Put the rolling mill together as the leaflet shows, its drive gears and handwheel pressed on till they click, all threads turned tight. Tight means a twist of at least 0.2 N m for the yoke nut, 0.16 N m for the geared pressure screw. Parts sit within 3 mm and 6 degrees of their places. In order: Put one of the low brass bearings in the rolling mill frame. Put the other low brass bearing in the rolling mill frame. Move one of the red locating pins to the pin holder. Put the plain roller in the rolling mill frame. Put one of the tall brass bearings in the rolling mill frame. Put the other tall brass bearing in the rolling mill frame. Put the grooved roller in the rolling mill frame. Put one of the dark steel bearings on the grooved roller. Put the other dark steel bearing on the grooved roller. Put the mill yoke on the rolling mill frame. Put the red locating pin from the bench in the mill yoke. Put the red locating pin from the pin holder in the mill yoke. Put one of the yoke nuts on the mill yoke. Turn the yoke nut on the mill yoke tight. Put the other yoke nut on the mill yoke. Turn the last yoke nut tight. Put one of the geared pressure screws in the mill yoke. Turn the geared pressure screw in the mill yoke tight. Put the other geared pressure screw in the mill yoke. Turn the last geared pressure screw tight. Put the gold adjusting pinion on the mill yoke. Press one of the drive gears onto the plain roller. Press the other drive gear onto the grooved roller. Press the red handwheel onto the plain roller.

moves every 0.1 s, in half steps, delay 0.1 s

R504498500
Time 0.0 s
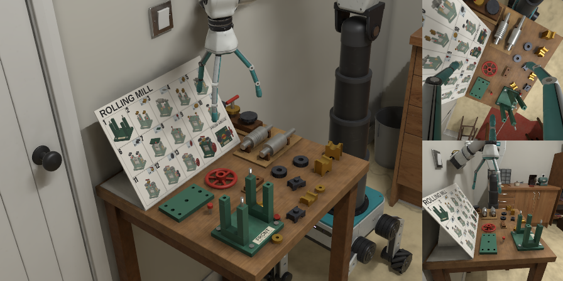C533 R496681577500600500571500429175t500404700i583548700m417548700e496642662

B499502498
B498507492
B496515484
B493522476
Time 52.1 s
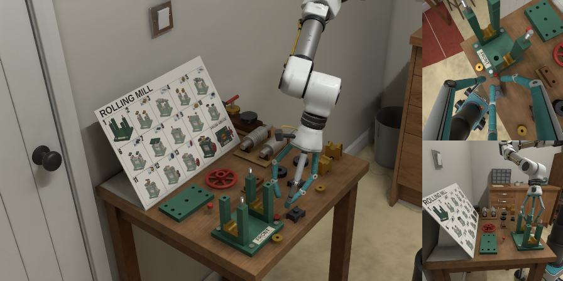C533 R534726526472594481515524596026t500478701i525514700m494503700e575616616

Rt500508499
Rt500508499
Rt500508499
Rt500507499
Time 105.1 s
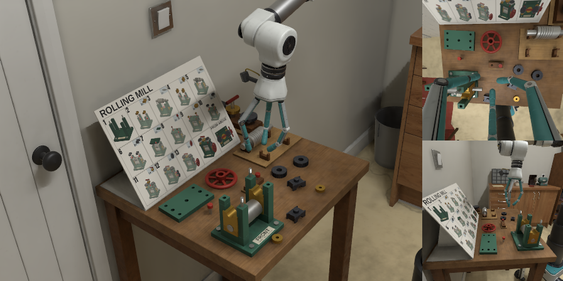C533 R521707563488599501597512522038t500459700i516509700m484509699e586607625

R517560658501608510500e591520546
R519562658501602512500e587518540
R517560658501596514500e582516534
R518558652501582514500
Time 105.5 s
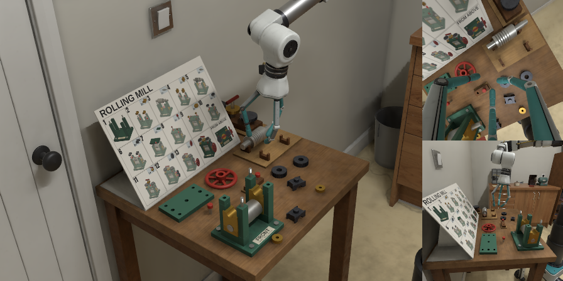C533 R523716586485599508595516473038t500459700i516509700m484509699e596609630

R516554641501568512500
R514544615501548508500
R510532587502532506500
R506518553
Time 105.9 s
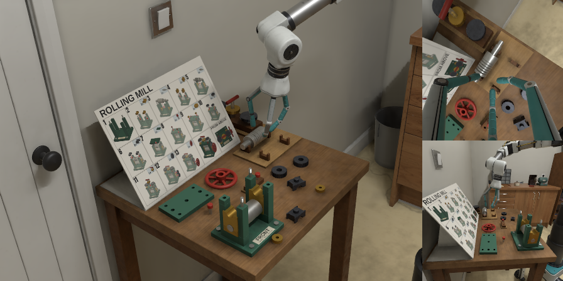C533 R526724607484598513579521442038t500459700i516509700m484509699e607612634

hold
hold
hold
hold
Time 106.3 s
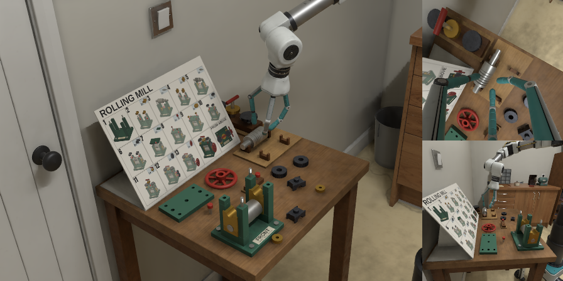C533 R526726613483597515575522438038t500459700i516509700m484509699e610613635

hold
hold
R500496496
hold
hold
Rt500485500i494497500m506497500
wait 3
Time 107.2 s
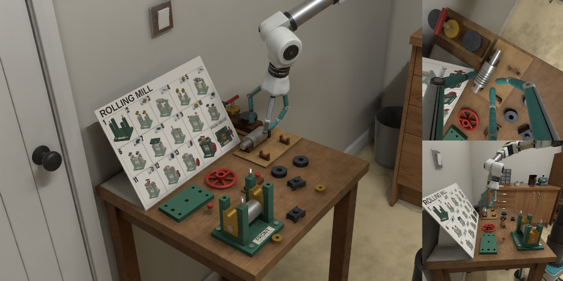C533 R526726613483597515575522438040t500447700i511506700m489506700e609613635

hold
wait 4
R498526502
R493552508498502502500
R491572509
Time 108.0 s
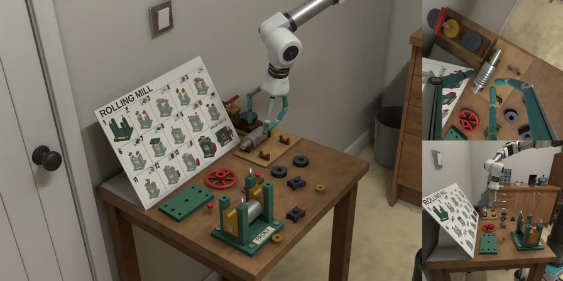C533 R526728613483597515575522438040t500445700i510506700m490506699e609613635

R489570509e475532486
R489550507
R492530505
hold
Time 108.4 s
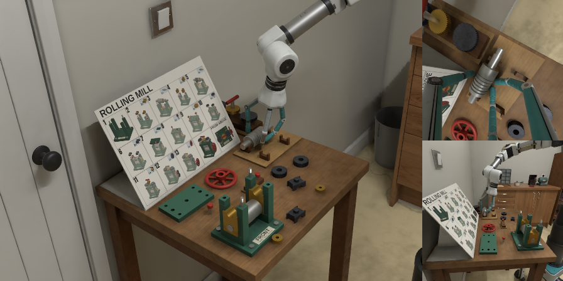C533 R523739615483598514575522437039t500445700i510506700m490506699e605618633

hold
hold
hold
Rt500513500i491495497m510495497
Rt500522500
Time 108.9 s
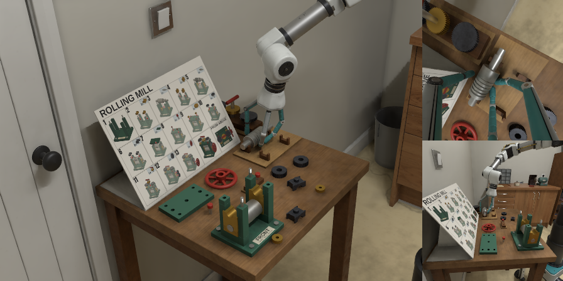C533 R523739615482597514575522437039t500445700i509505700m490505699e605618632

Rt500521499i491495496m509494496
Rt500522498i488492494m511492494
Rt500524497i484487491m514487492
Ri482484490m517483490
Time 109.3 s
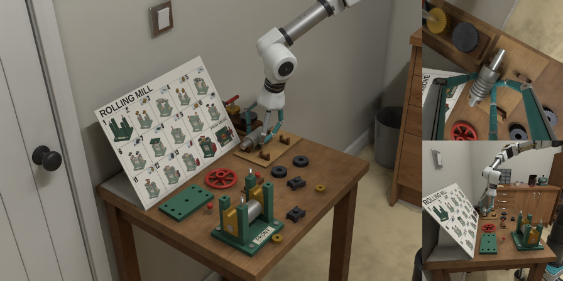C533 R523739615482597514575522437026t500456701i505505698m496505698e605618632

Ri483483489m517482489
Ri483481489m516480489
R502496496i484481489m516480489
hold
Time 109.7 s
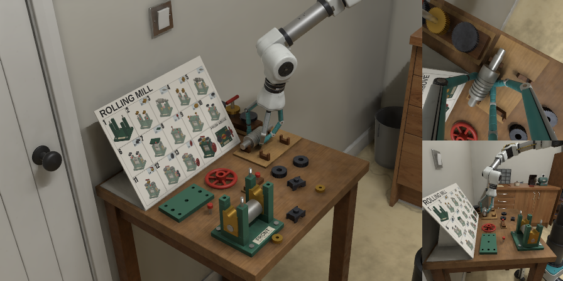C533 R523740615483597514575522437024t500455701i504503697m496503697e605619632

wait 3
R502494498
hold
hold
R502470498
R500444496
R498408478
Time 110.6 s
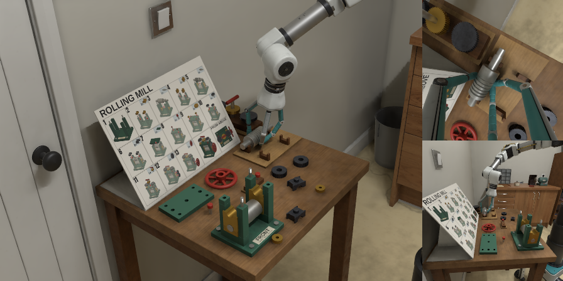C533 R524739615483598514575522437025t500454701i504502697m496502697e606618633

R495382454
R494378411e488458501
R488392379e464466492
R486412353e441480480
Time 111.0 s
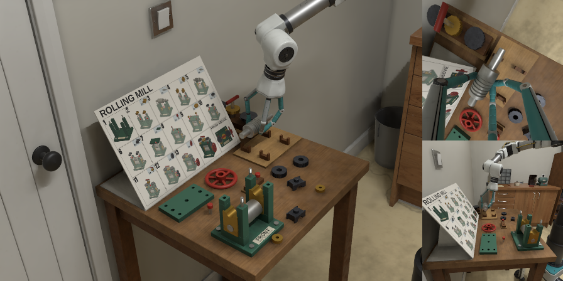C533 R522723608483598513574522437024t500454701i504502697m496502697e605612634

R485430343e426488471
R485440337e414492462
R485444337e407494454
R485444335e400492443
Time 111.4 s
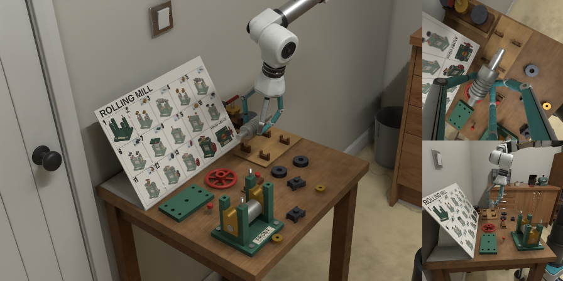C533 R519713584483598514575522437025t500454701i504502697m496502697e592610628

R485446335e396496433
R485444335e395492425
R485446335e397492419
R485444335e398490409
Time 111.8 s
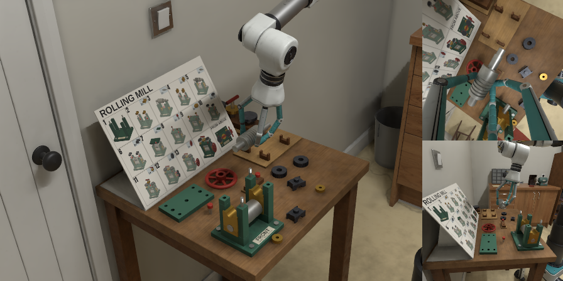C533 R516706559483598514575522437024t500454701i504502697m496502697e575609617

R487446335e401492399
R485452335e405498391
R485462337e412500386
R490498357e427518391
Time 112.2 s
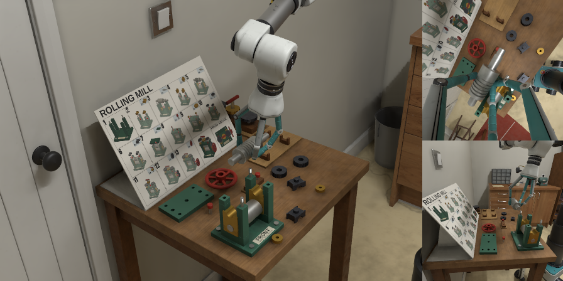C533 R513699533483598514575522437024t500454701i504502697m496502697e559609600

R492534387e448532410
R497554430e470536440
R500554464
R501536486
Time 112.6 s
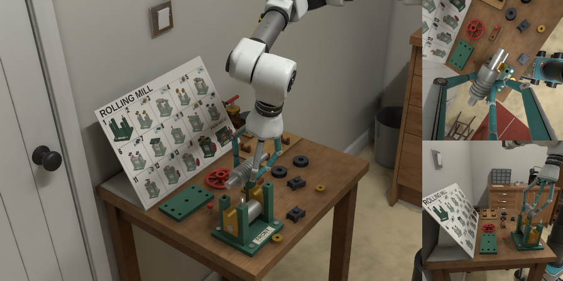C533 R512703517483598514575522437024t500454701i504502697m496502697e552612589

R504520494
hold
R502498496
hold
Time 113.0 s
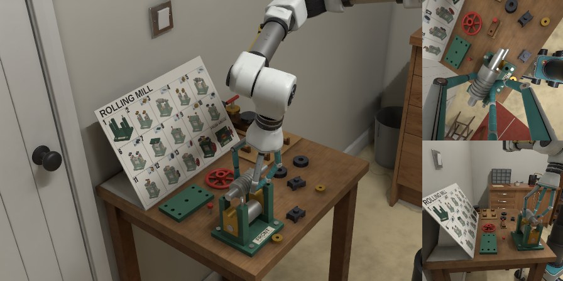C533 R512709516483598513575522437024t500454701i504502697m496502697e552615587

hold
hold
R502492496502500502500
hold
R504492496
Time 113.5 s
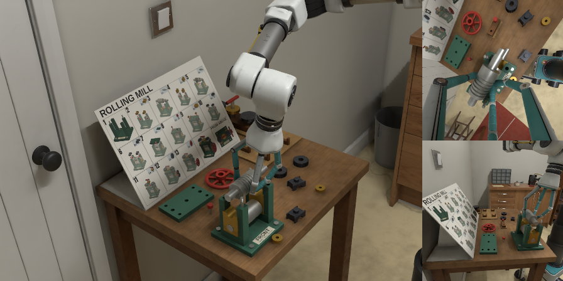C533 R512709516483598513575522437024t500454701i504502697m496502697e552616587

R506492494504500500500
R507502492
R506522494
R504530494
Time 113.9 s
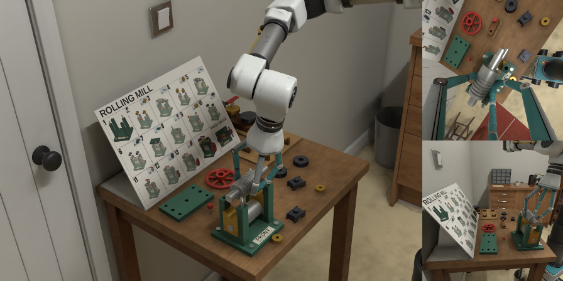C533 R512710515483598514575522437024t500454701i504502697m496502697e551616586

hold
R502508496
R502496496
hold
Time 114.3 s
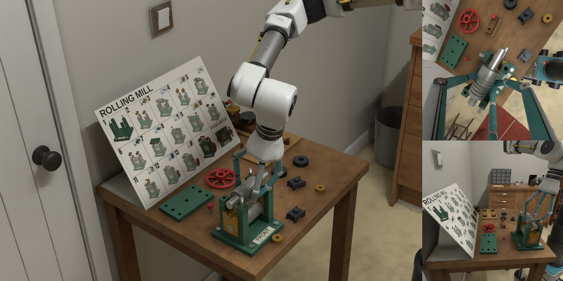C533 R512715515483598515575522437024t500454701i504502697m496502697e551619585

hold
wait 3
R502494496
hold
hold
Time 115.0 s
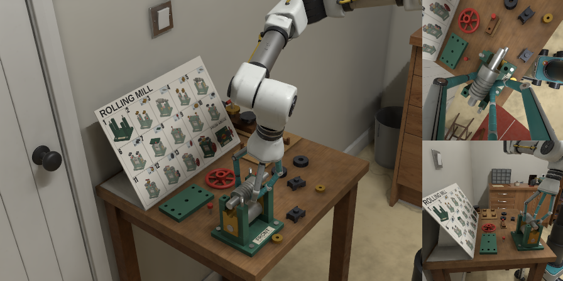C533 R512715515483598515575522437024t500454701i504502697m496502697e551619585

R504494498
R504498498
R504502498
R502506496
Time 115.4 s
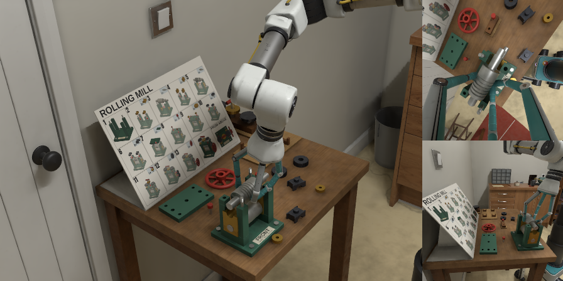C533 R512715515483598515575522437024t500454701i504502697m496502697e552619585

R502508496
R502508496
R502506498
R502506498
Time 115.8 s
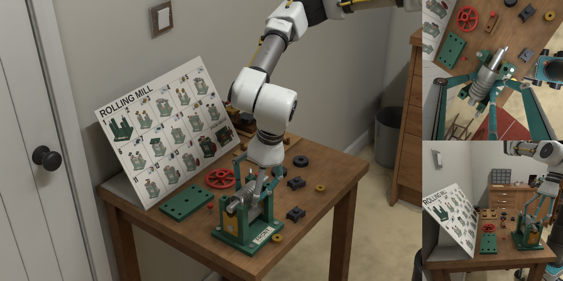C533 R512718515483598515575522437024t500454701i504502697m496502697e552620585

R502506498
R502506496
R502506496
R502508496
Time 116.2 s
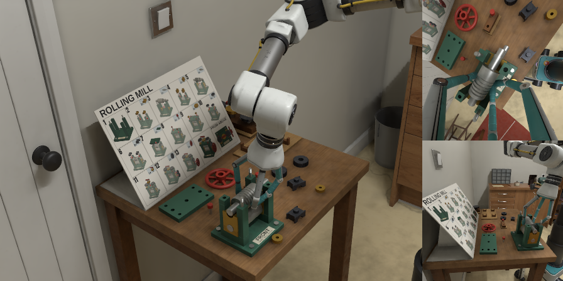C533 R512720515483598515575522437024t500454701i504502697m496502697e552622585

R502506498
hold
hold
hold
Rt500477499i497499501m502499501
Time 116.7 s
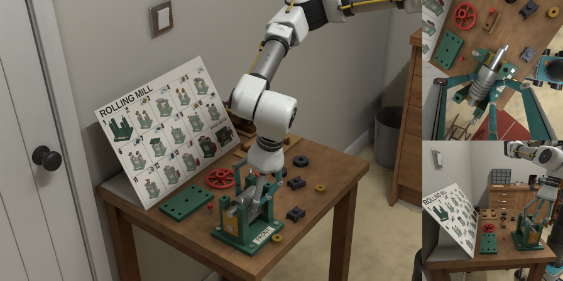C533 R512721515483597515575522437024t500454701i504502697m496502697e552623584

Rt500473499i496499501m503499501
Rt500473498i494499501m505499501
R500502498500500500500t500494498i497499499m503499499
R500504498t500509500
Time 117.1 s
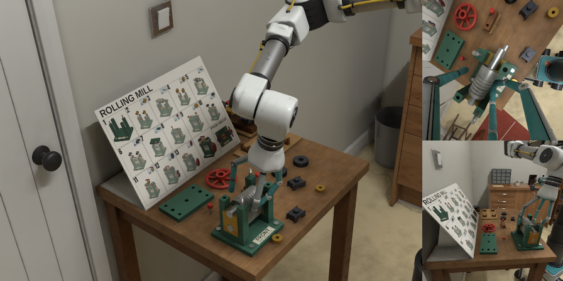C533 R512721515483597515575523437044t500427699i505503700m495503700e552622584

Rt500513500i498499498m502499498
Rt500510500
hold
Rt500502500
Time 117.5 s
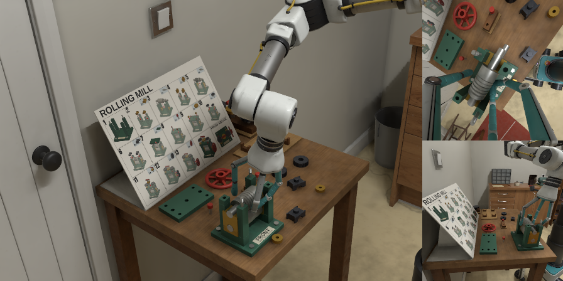C533 R512722515483597515575522437035t500441699i505503699m495503699e552623584

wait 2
R506476494
R513450493
R520412497498502498500
R536390508494502494500
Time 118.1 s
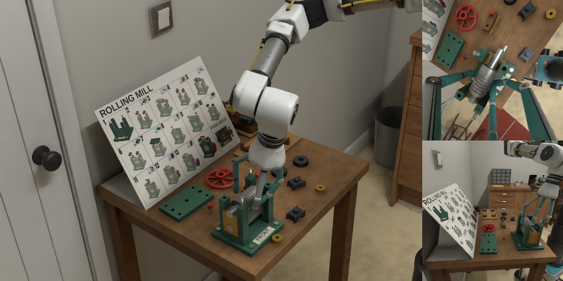C533 R514716515483597515575522437034t500441699i505503699m495503699e552620585

R568408531491506489500e531454572
R601450553487508485500i498499499e554474596
R620504564483510481500e573508605
R622548566481512479500
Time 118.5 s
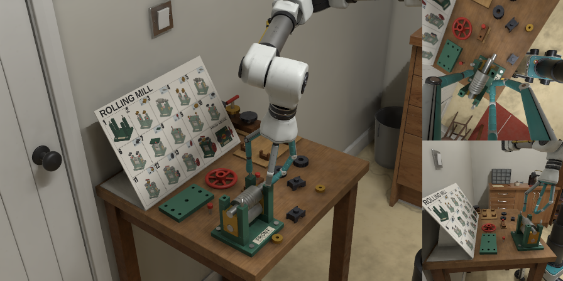C533 R526706521489599509573514433034t500441699i505502699m495502699e558615598

R602586555483510481500
R577606539487508483500
R549600521493506489500
R527582510496504494500
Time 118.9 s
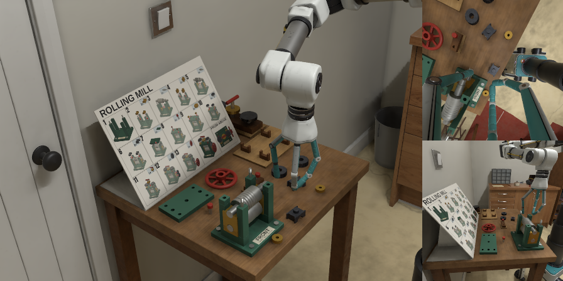C533 R540718528498600501571502430034t500441699i505502699m495502699e567622607

R514552501
hold
R502510498
hold
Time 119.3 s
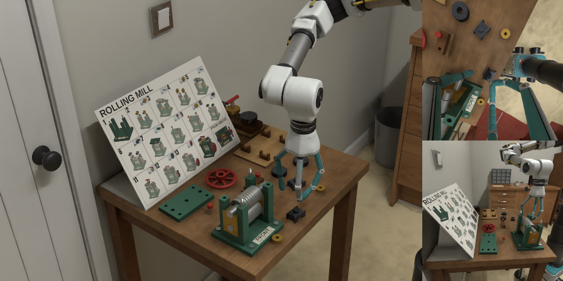C533 R542727529500600500570500429034t500441699i505502699m495502699e570628608

hold
hold
Rt500514500i512508501m488507501
Rt500521500i513508501m487508501
Rt500517500i512507501m488507501
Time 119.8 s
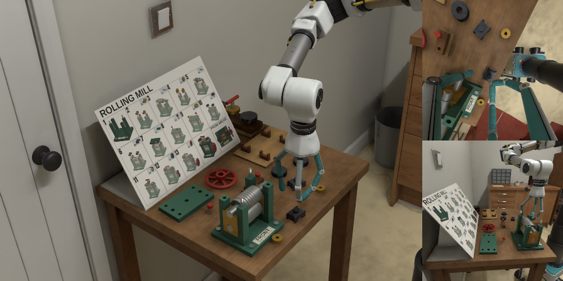C533 R542727529500600500570500429037t500450700i511506699m489506699e570628608

Ri505503500
hold
hold
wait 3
R502526498
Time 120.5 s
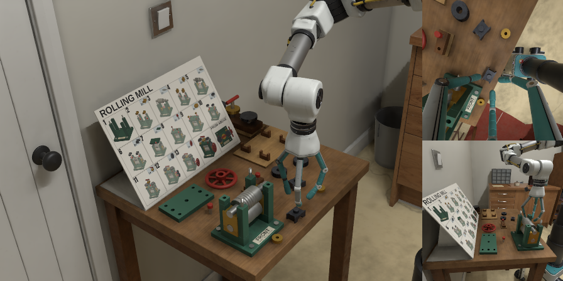C533 R542727529500600500570500429042t500462700i519511700m481511700e570628608

R500554498e504524494
R502574496e505534488
R500572498e505532488
R498554498
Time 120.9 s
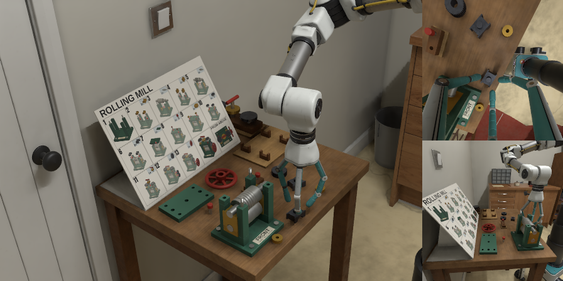C533 R542736529500600500570500429042t500462700i519511700m481511700e571632606

R498534502
hold
hold
hold
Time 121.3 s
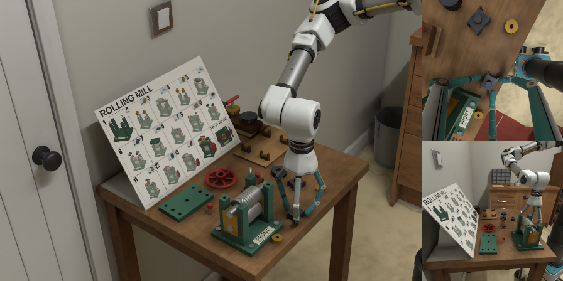C533 R542741529500600500570500429042t500462700i519511700m481511700e571634605

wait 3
Rt500506502
hold
Rt500508501
Rt500510500
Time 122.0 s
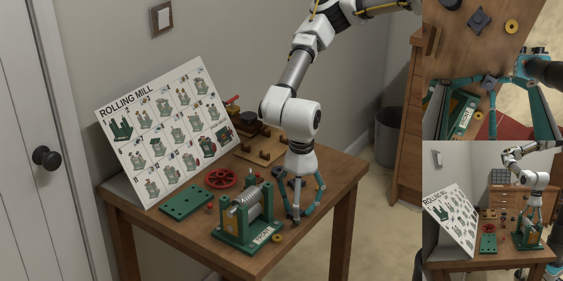C533 R542741529500600500570500429038t500467701i519511700m481511700e571634605

Rt500511499
Rt500511499
Rt500511498m500499499
Ri501496499m500497498
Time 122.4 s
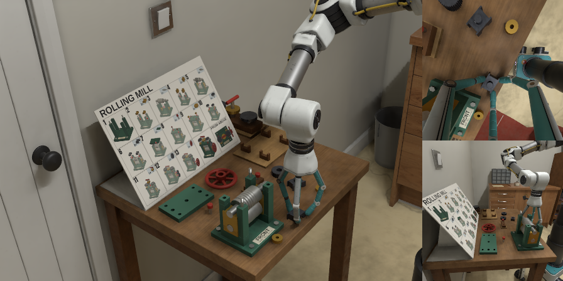C533 R541741529500600500570500429035t500475702i519513700m481513700e571634605

Ri501493499m500494498
Ri500491498m500491498
Ri500489499m500489499
Ri499488499m501488500
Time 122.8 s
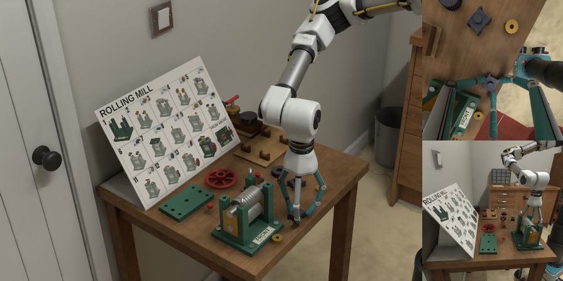C533 R542741529500600500570500429035t500476702i520513699m481513699e571634605

hold
hold
hold
hold
R500500498
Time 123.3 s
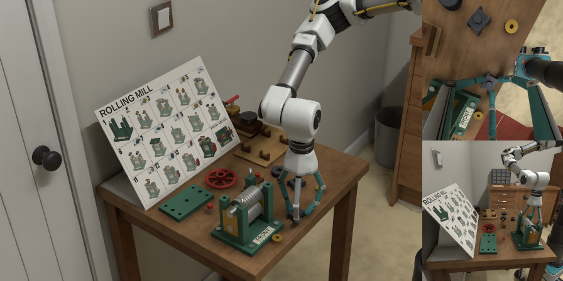C533 R542741529500600500570500429034t500473702i520510700m481510700e571634605

hold
hold
R500476498
R500448498
R500406498500492500500
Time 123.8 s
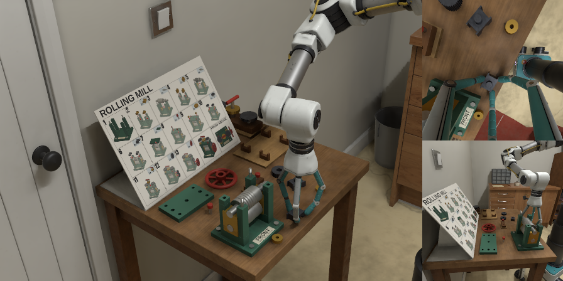C533 R541740529500600500570500429035t500472702i520509700m481510700e571633606

R500372496500478500500
R494346494500450500500e488408525
R483338489500420500500e481400515
R457352477500394500500e468402496
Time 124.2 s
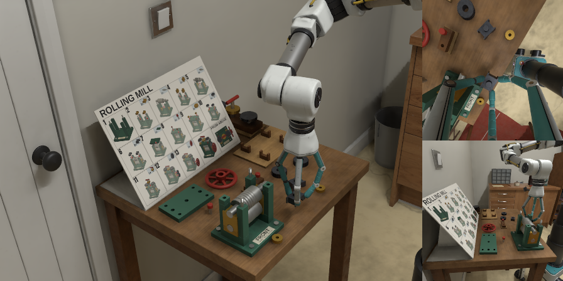C533 R541721529500600500580500440035t500472702i519509700m481509700e569621609

R432374463500378500500e456418471
R405408451502368500500e445440450
R386436442502364500500e439458432
R370458435500364500500e435474417
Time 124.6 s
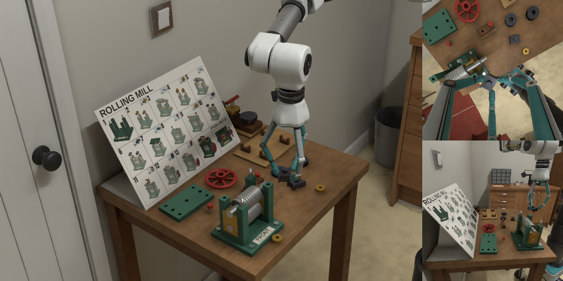C533 R530702524500600500600500500035t500472702i520509700m481509700e561610603

R362472432500370500500
R366494433500386500500
R382516440500408502500
R419536456500440502500
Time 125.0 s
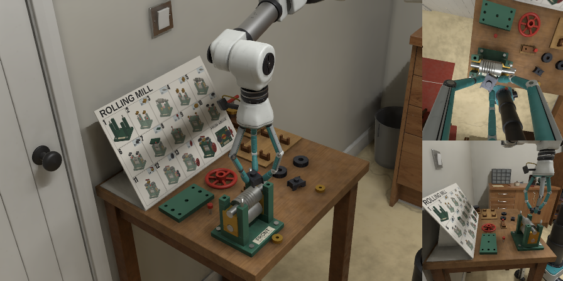C533 R511699515501600500582499557035t500472702i520509700m481509700e553608591

R456544475
R485536491
R496524498
hold
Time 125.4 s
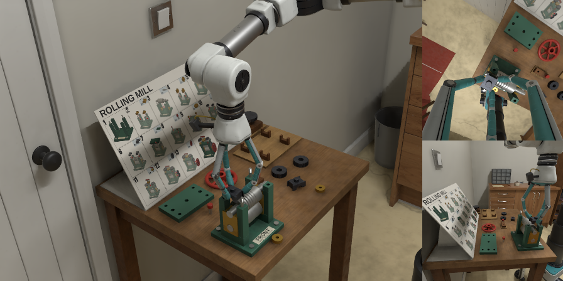C533 R501705510501600500565499576035t500472702i520509700m481509700e549613582

hold
R502500498500500502500
hold
hold
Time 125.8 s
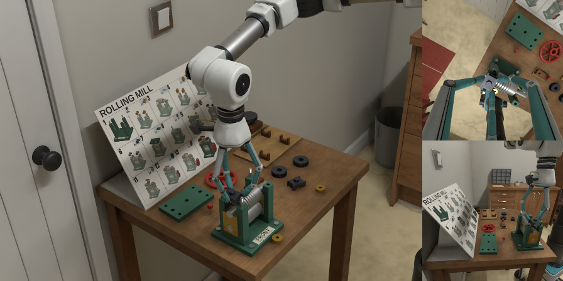C533 R500706510500600500564500577035t500472702i520509700m481509700e549613582

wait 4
R502496496
hold
hold
R502498496498500500500
R504498496494500502500
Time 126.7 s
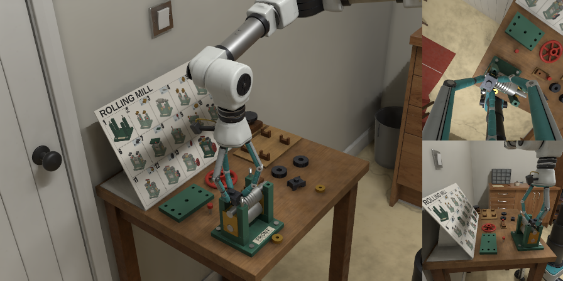C533 R501706510500600500564500577035t500472702i520509700m481509700e549613582

R504500498494500504500
R504504498
R504508498
R502512498
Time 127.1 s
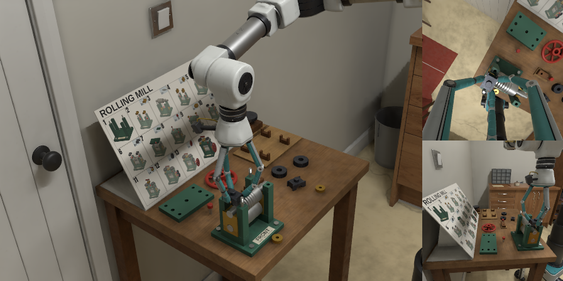C533 R501706510499600497564503577035t500472702i520509700m481509700e550614584

R502512498
R500512498
R502510498
R502512496
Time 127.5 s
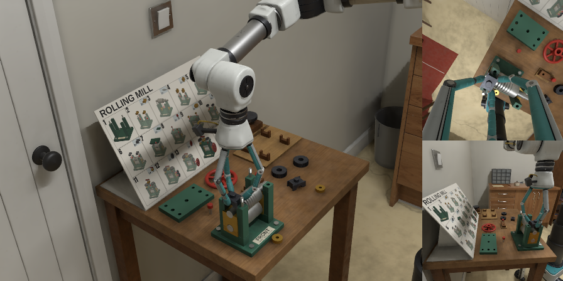C533 R501709510498600497564503577035t500472702i520509700m481509700e550615584

R502510496
R502512496
R502512498
R502512498
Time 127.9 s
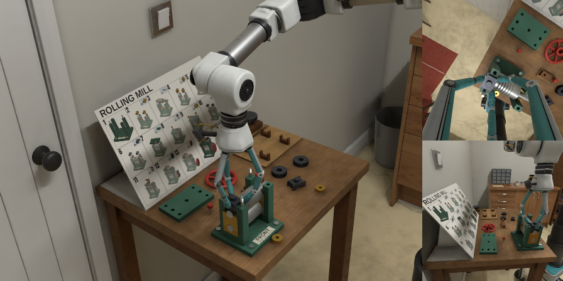C533 R501711510498600497564503576035t500472702i520509700m481509700e550616584

R502510498
R502510496
R502510496
hold
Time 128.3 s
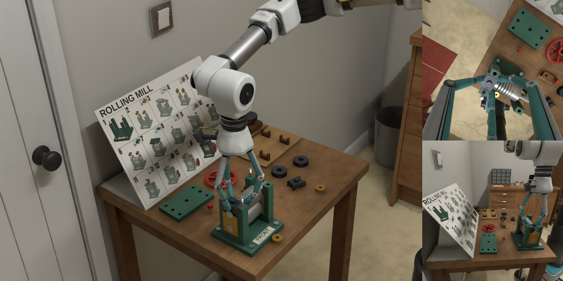C533 R501713510498600497564503576035t500472702i520509700m481509700e550617584

hold
hold
Rt500491500i503502500m497502500
Rt500492500i504503500m495503500
Rt500492499i506504500m494504500
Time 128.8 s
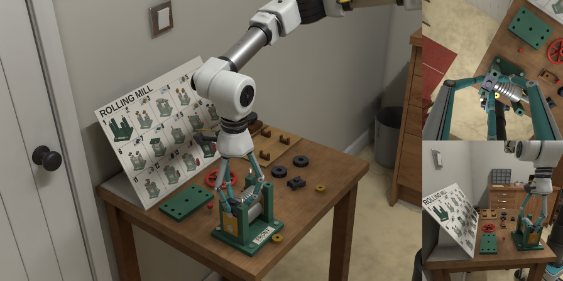C533 R501714510498600497564503576039t500468702i521510700m480510700e550618583

R500500498t500491499i503502500m497502500
Rt500496499i499500500m501500500
Rt500500499i497499500m503499500
Rt500504499i497499500
